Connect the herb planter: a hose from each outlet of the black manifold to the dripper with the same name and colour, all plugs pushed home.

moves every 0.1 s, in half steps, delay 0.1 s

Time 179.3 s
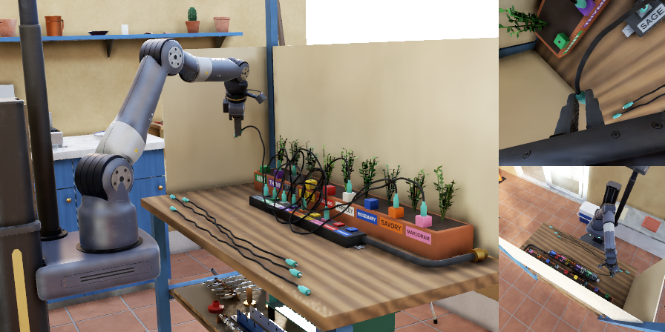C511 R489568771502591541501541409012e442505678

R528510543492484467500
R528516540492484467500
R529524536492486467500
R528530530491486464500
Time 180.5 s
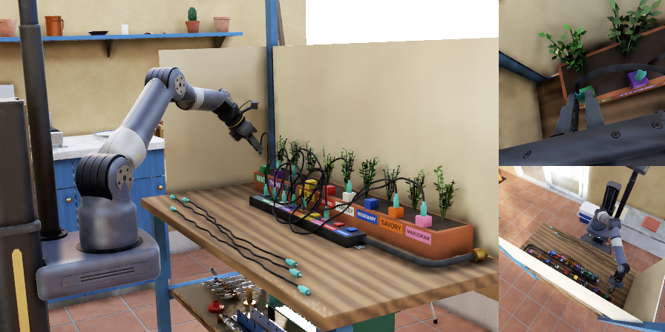C511 R507588790558575532545504411012e440523696

R509516504500498490500
R506512502
R504502498498500499500
R500498497
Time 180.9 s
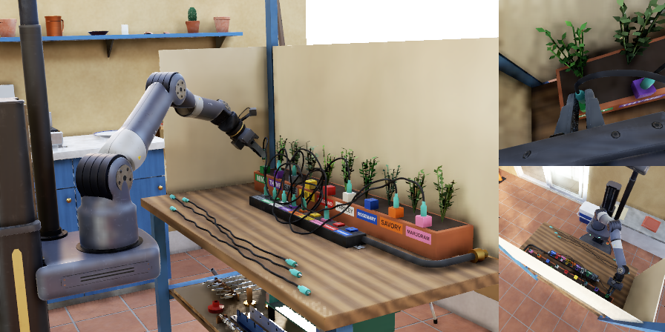C511 R509592792563571533546501411012e440525698

hold
hold
R501506498497496498500
R503514500495492496500
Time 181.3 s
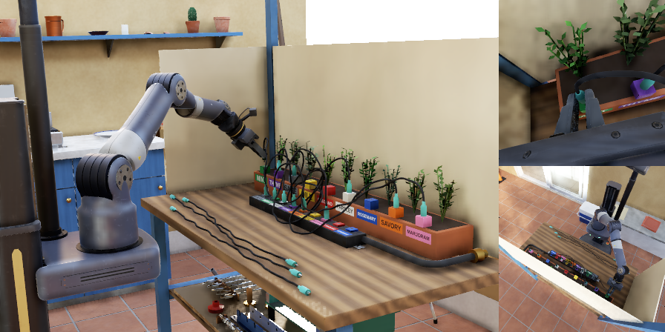C511 R509592792563571532546500411012e440526698

R503516500
R500516497498498499500
R498518496
R498522496498500503500
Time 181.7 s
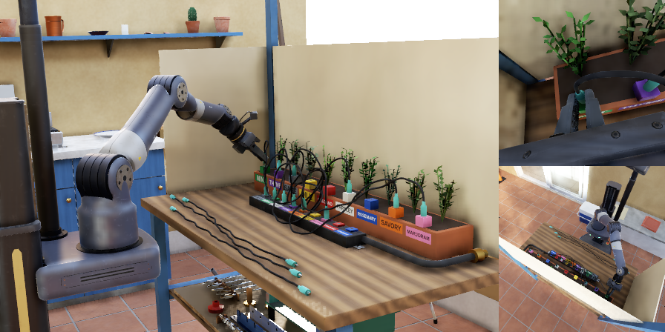C511 R509596792563570533549497413012e440527699

R498532496497502508500
R498540496496502509500
R498552496494500508500
R499560494493500510500
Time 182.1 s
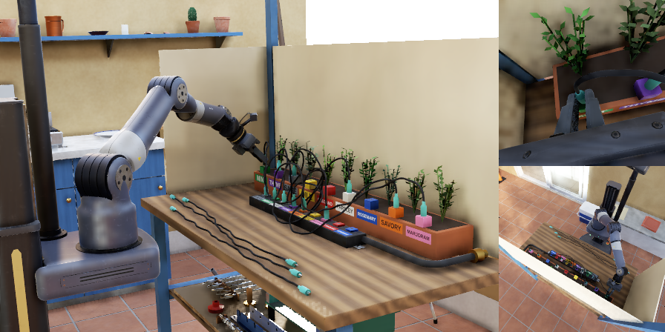C511 R509597792563571533549497413012e441528700

R499560494
R499548494494500508500
R499530494494500505500
R499512494495500504500
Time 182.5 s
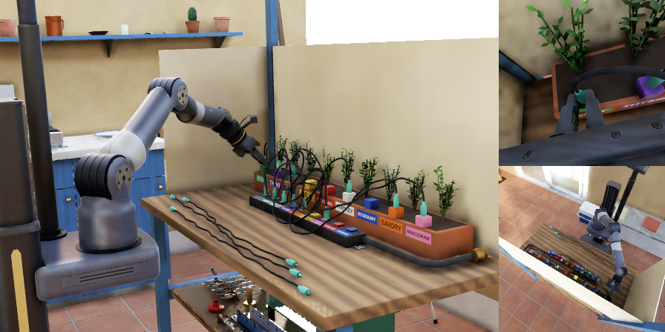C511 R509599792563571533549497413012e441529700

R498502496499500502500
R498496496
hold
R498494496500500500500
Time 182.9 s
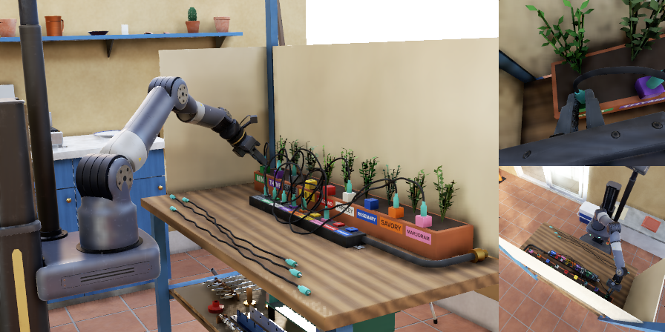C511 R509599792562571533549497413012e441528699

hold
hold
R498494496500500500510
R498494496500500500508
hold
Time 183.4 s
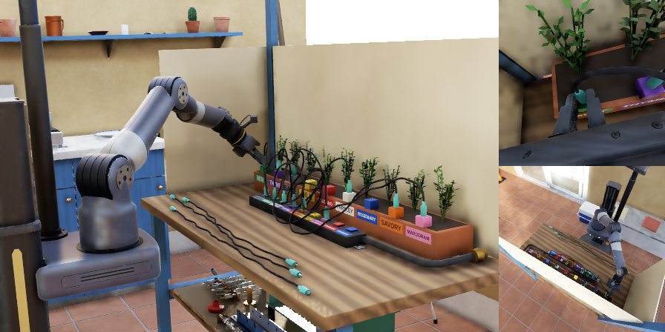C511 R509598792562571533549497413020e441528699

R500498497
R496494495
R489482492
R476464485497498500500
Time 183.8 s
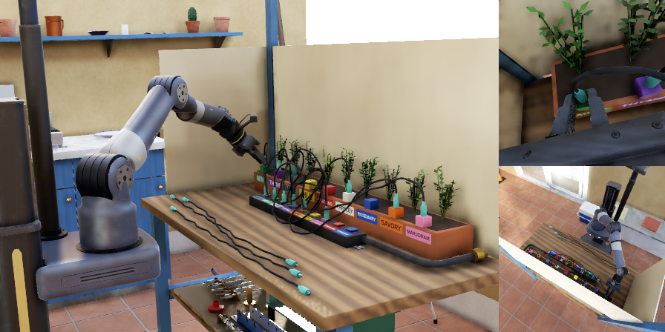C511 R508597791562571533549497413020e440526698

R462448477492496501500
R454434464488490503500
R455428450481486506500
R462430433478484506500
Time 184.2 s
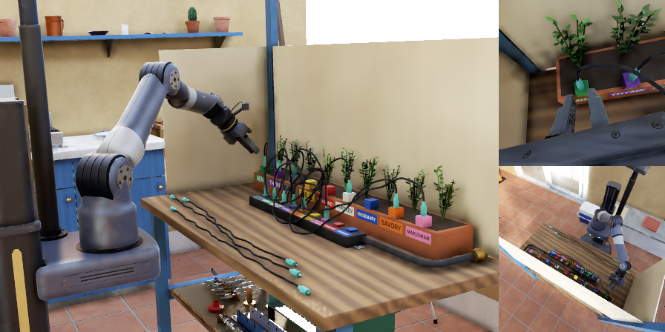C511 R499584784558575530555490417020e435514691

R475440415477484508500
R490454401477484508500
R499464393475484507500
R503472391475484507500
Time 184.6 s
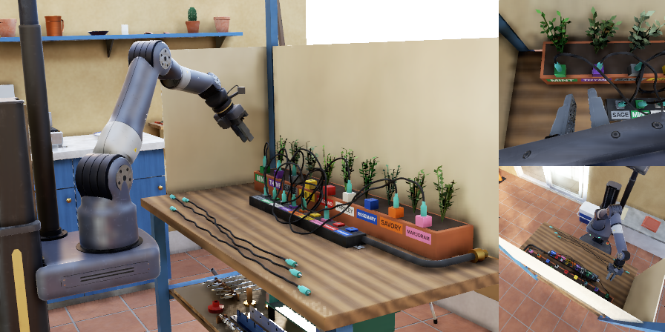C511 R496573764551583523566479428020e432500676

R507478389477484508500
R509484388477484508500
R511488387475484507500
R511492387475484507500
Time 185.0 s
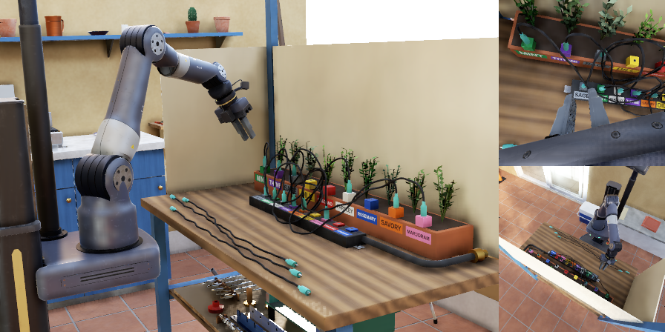C511 R498569740544589514576472441020e430492662

R511496387475484507500
R511498389475484507500
R511500387477484508500
R511502387477484508500
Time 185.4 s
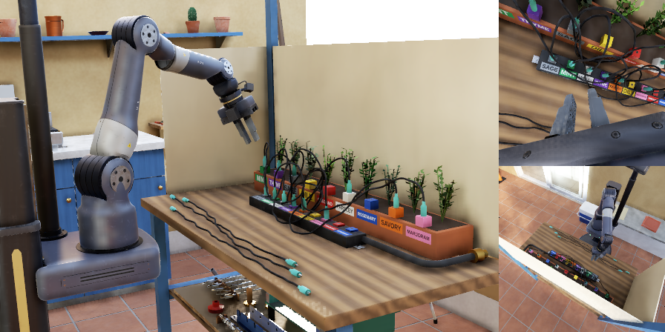C511 R501569716538592504584467457020e428487651

R511504387475484507500
R511508389475484507500
R511510387475484507500
R511510389475484507500
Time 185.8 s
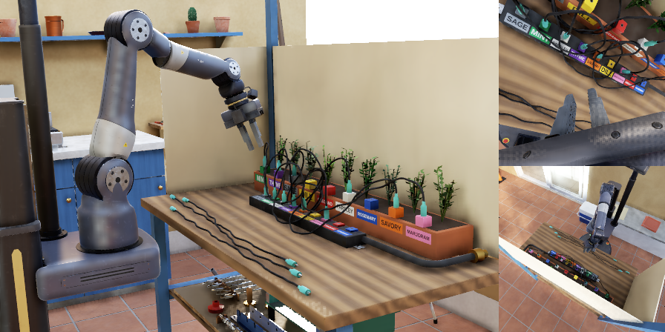C511 R503571691533594491590466475020e426485642

R511512389475484507500
R511516389475484507500
R511516389476484505500
R511518389476484505500
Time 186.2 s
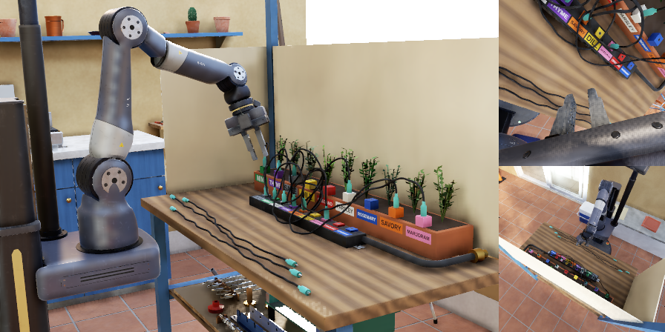C511 R506574667531593479594467493020e424483637

R510520391475484507500
R510524391475484507500
R510526394476484505500
R510530394475484507500
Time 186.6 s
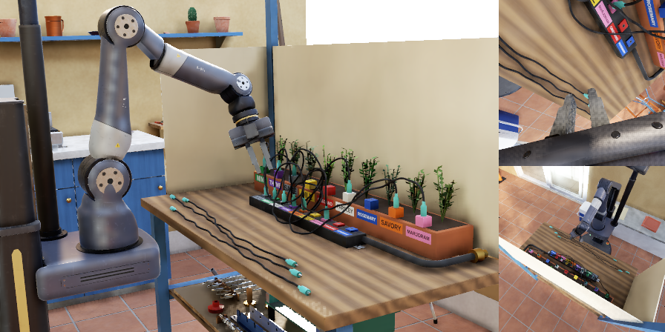C511 R508579643529589467596472510020e424483633

R512532395475484507500
R514536396476484505500
R512542398476484505500
R513548403475482507500
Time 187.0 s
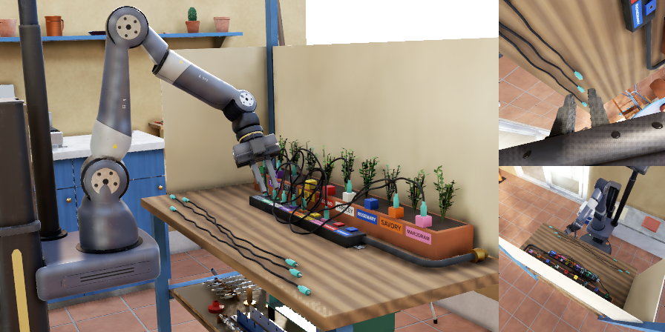C511 R510588620530584455595481526020e430484631

R515552407475482507500
R515560412478484506500
R516568420478484506500
R517570433479484505500
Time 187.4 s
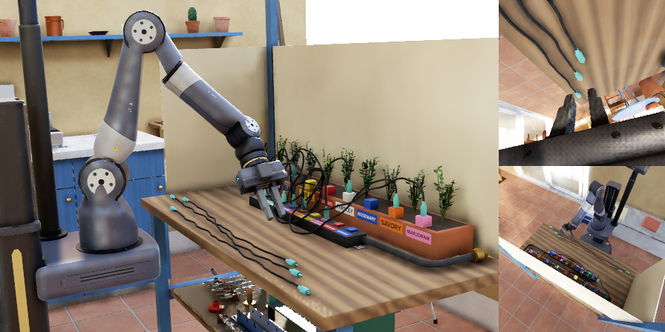C511 R514601600532577445591492541020e443488629

R515568449480486503500
R512558467486490502500
R510544480492494501500
R507528487494496501500
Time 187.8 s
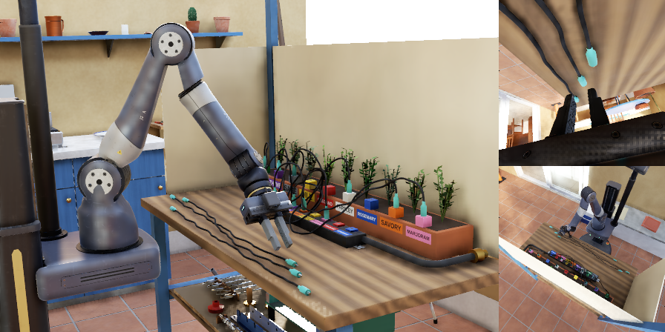C511 R516613592534572439587499549020e457496627

R503518492
R501508496
hold
R500500500
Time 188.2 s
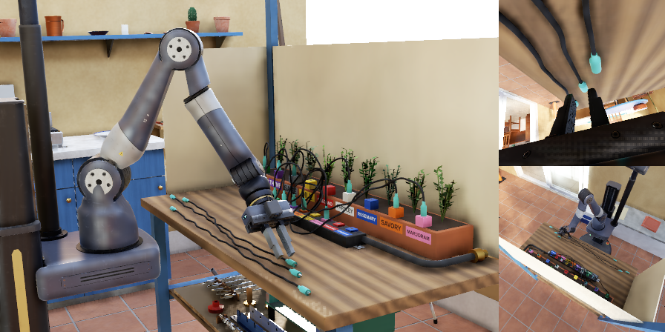C511 R517616591535571439587500549020e460497626

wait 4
R499500502
hold
hold
hold
R509512484
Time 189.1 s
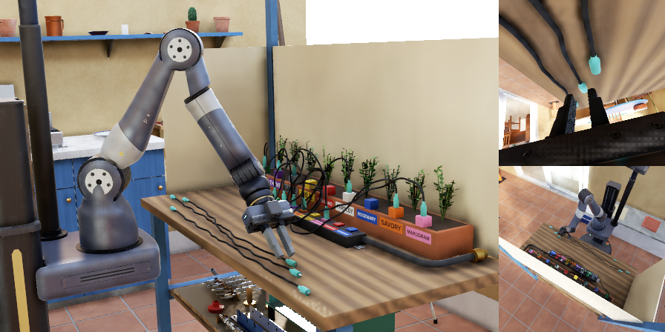C511 R517616591535571439587500549020e460498627

R517526470500502500500
R519530467
R517526473
R512522479
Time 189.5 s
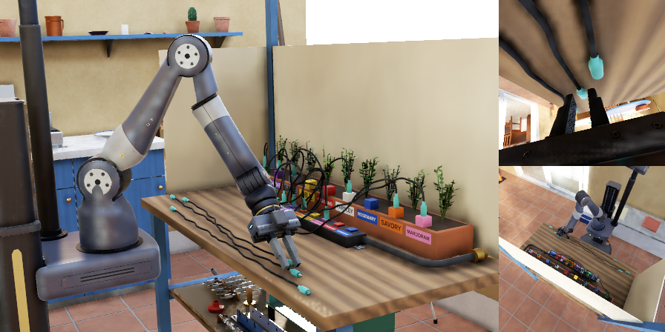C511 R521622585534571438587500548020e467503623

R505516486
R502506494
R501506496500500500480
hold
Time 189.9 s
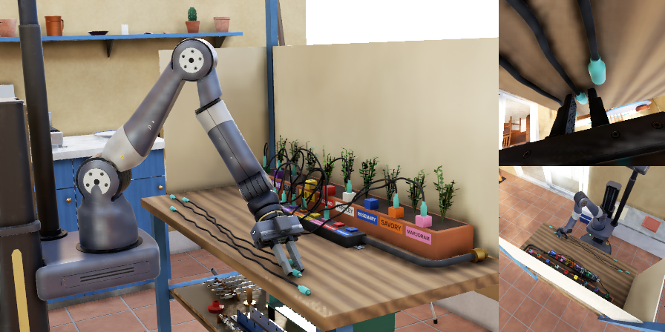C511 R522623584534571438587500548019e468504622

hold
hold
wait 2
R502500497
R502486497
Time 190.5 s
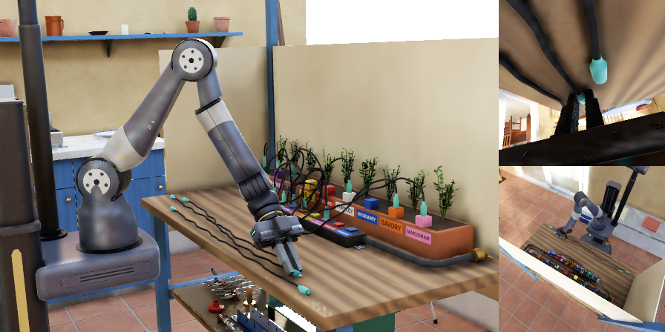C511 R521623583534571438587500548012e468504622

R501468498506502499500
R497452500511508498500
R499446502517510497500
R500444503520510497500
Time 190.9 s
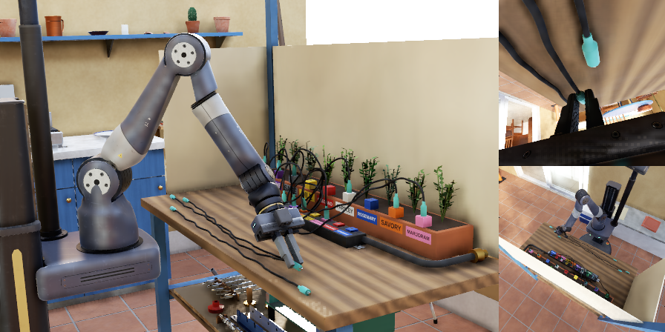C511 R522616583532574441589497545012e460497621

R499444504520510497500
R500442510520512497500
R501442518521514498500
R502440528523514499500
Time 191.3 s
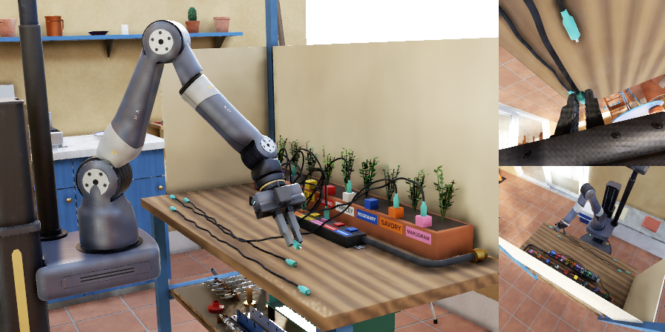C511 R522603585530582451592488536012e448491621

R504440542527516497500
R508440557530518497500
R508446567530518497500
R509450573532518496500
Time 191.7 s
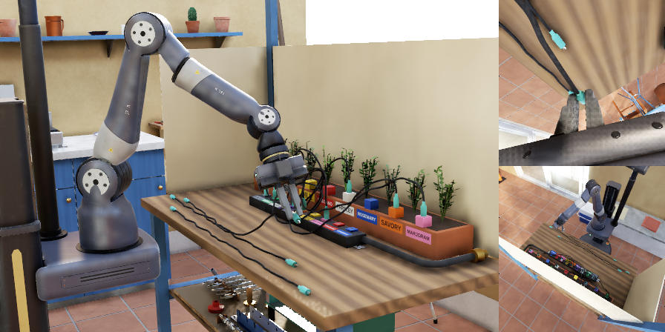C511 R523590595526590465596481521012e439487623

R510458579534518495500
R510466581532518496500
R511472584532518496500
R511476587532520496500
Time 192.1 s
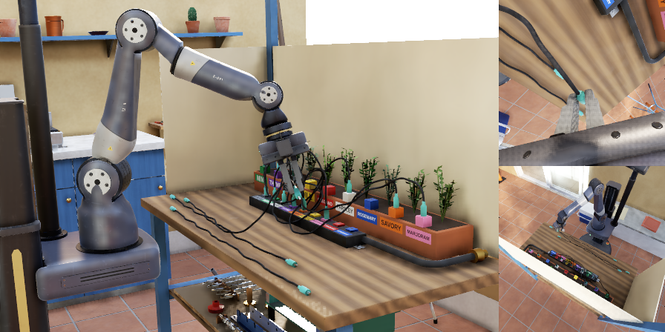C511 R526581613525595484597475502012e436486626

R511482587532520496500
R513488588532518496500
R511496587532518496500
R511500590534518495500
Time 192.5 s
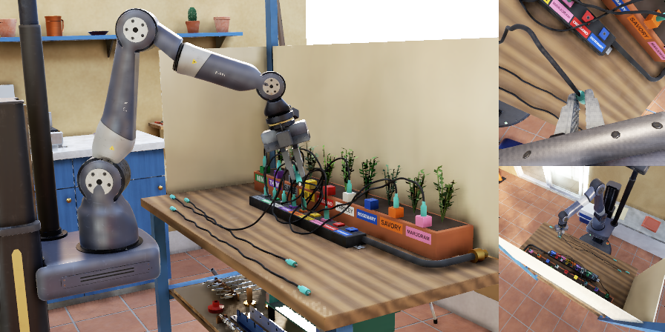C511 R528578633527596503595474482012e436486628

R511504590534518495500
R511512587532518496500
R512522585532518496500
R513530584532518496500
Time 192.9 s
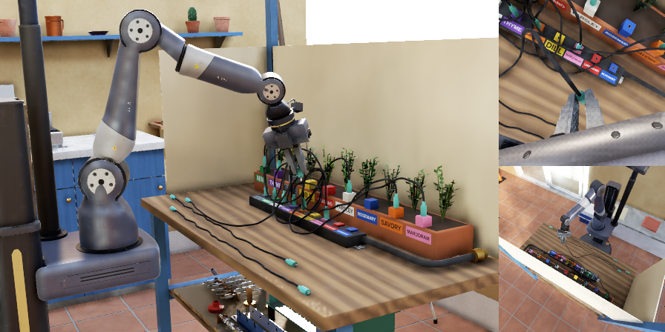C511 R531580652531592522590478463012e438487630

R514538579534518495500
R517546572532518493500
R518552560531518495500
R518552553527516497500
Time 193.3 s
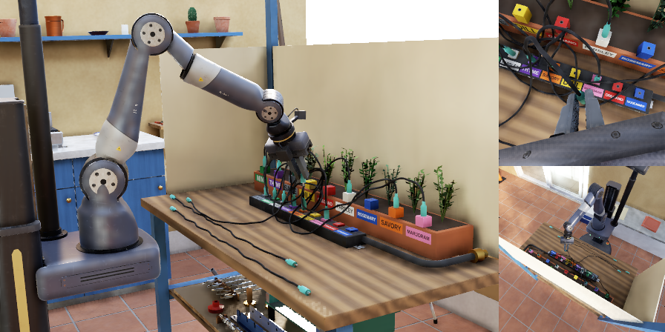C511 R534588670539584538583486446012e446490634

R518548540522514496500
R516546529521512495500
R514540522520510497500
R513534519516508499500
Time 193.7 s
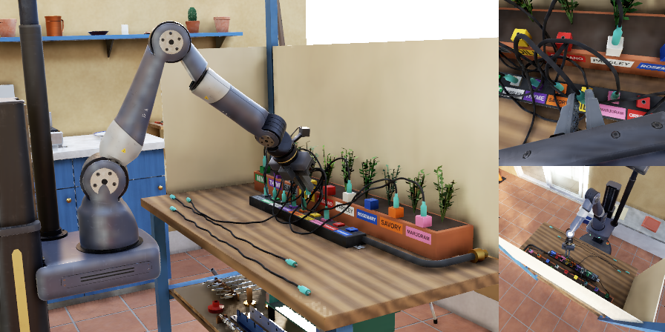C511 R538599678545576548577495436012e455495637

R511528515511506498500
R509524511508504499500
R507518507506504499500
R504512505
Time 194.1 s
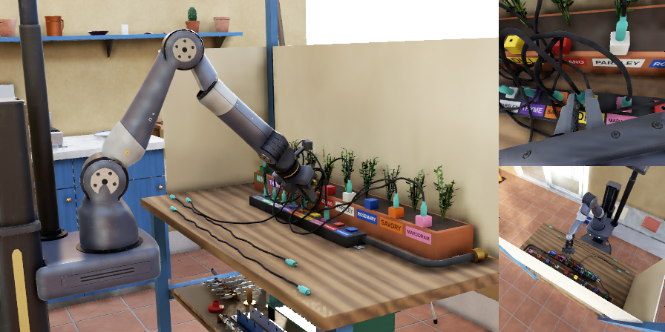C511 R541605681547571552574500433012e460499639

R502506504
R500502500
hold
R498498499
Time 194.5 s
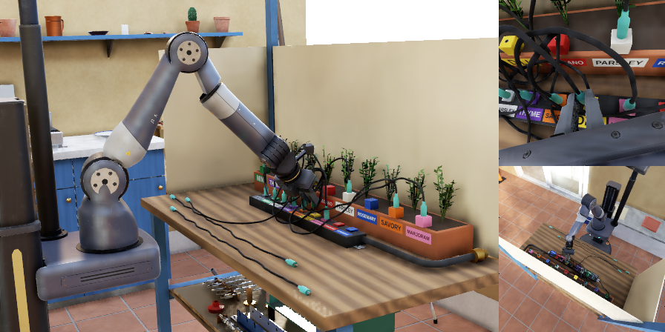C511 R541607682548571552573500432012e461499639

hold
hold
R498504499503500500500
R500510497504500498500
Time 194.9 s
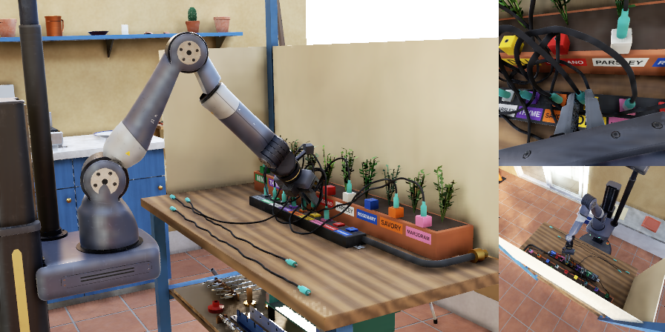C511 R541607682548571552573500432012e462500639

R501510496
R500506493
R501502491
R501500491
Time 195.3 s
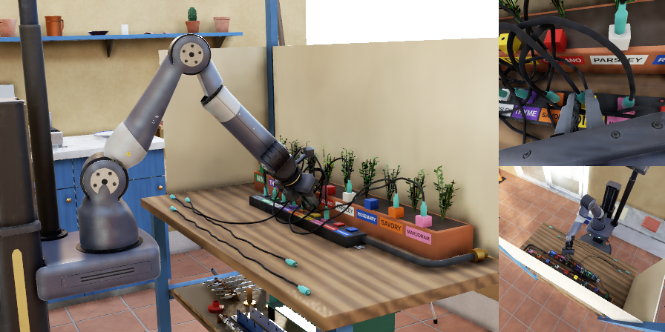C511 R542609681549570553573500432012e463501638

R502500494
R501502498
R500506500
R498510499
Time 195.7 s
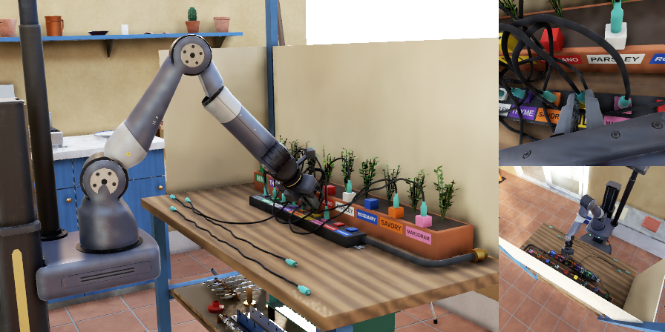C511 R542610680549570553573501432012e464501638

R497516498499500502500
R497522498496500502500
R497530498494500505500
R497538498493500507500
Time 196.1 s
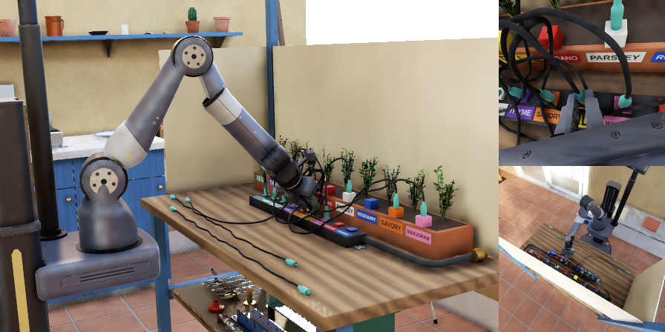C511 R542611680549570553573500432012e465502639

R497542498493500507500
R497540498
R497542498493502507500
R497538498
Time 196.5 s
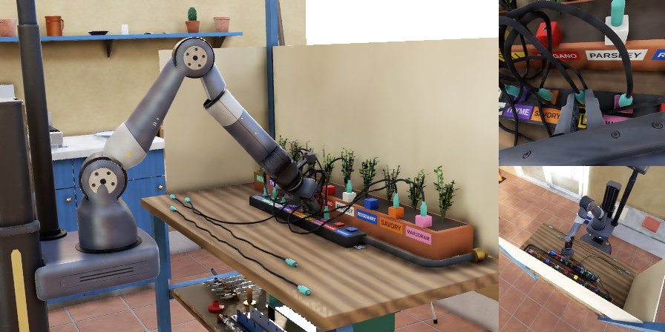C511 R542612680548570553573500432012e466503639

R496524499494500505500
R496512499498500503500
R497504500499500502500
R498498499500500500500
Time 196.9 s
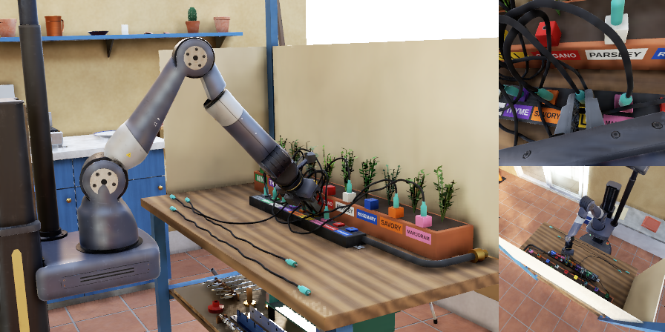C511 R542612680548570552573500432012e465503639

R498496499
hold
hold
R498496499501500498510
R498496499501500498508
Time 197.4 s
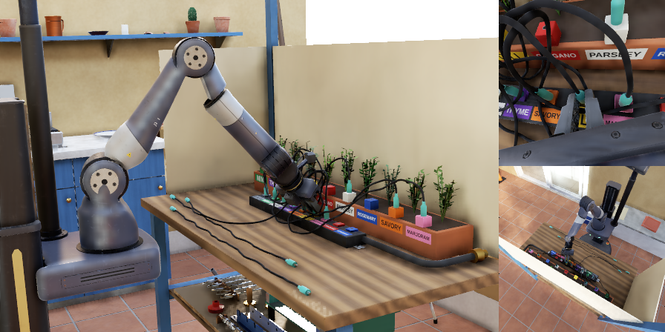C511 R542612680548570552573500432014e465503639

hold
R498500499
R497498498
R491488491
